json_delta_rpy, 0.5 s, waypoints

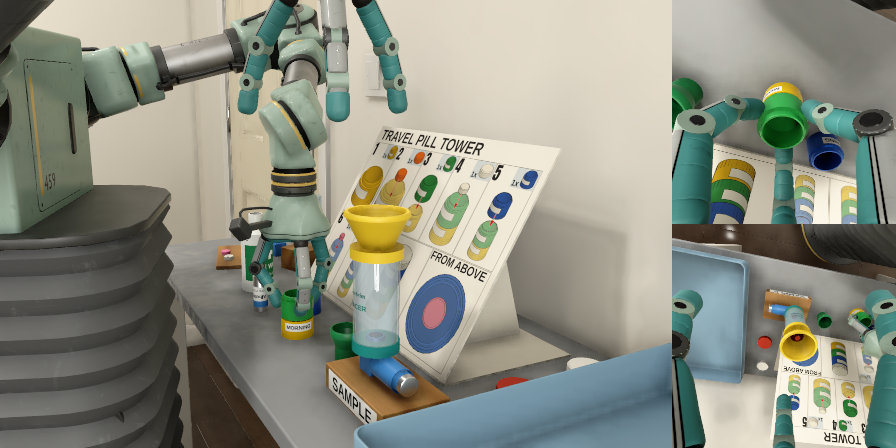R 401 -201 324, 0 0 -100, 0 100 0, 142, tips 0 -82 147, 71 41 147, -71 41 147. L 380 50 49, 0 0 -100, -94 35 0, 37, tips 0 25 146, 24 -14 145, -23 -14 145. Base. Camera 348 -762 340, 10 97 -22, 99 -11 0

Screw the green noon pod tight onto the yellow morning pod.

{"right": {"position": {"x": 0.6, "y": 0.5, "z": -0.2}, "rotation": {"roll": 0.0, "pitch": -0.1, "yaw": 0.0}}, "left": {"rotation": {"roll": 0.1, "pitch": 0.1, "yaw": -27.7}, "grip": 0.17, "thumb": {"thumb_x": 0.0, "thumb_y": 1.1, "thumb_z": 0.0}, "index": {"index_x": 0.2, "index_y": -1.0, "index_z": 0.1}, "middle": {"middle_x": -0.9, "middle_y": -0.1, "middle_z": 0.1}}, "base": {"forward": 0.5, "left": 0.0, "turn_left": 0.0}}
